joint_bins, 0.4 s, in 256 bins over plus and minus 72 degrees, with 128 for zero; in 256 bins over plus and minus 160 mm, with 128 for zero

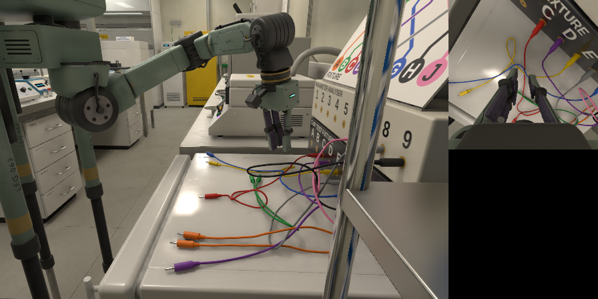R joints -59 111 79 112 -101 -94 -99, 697 24 108, 15 14 -98, 69 -72 0, 21. Torso joints 618. Base. Camera 638 -609 309, -12 94 -33, 99 13 0

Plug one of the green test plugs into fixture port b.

128 131 134 135 124 124 68 44 128 128 128 128
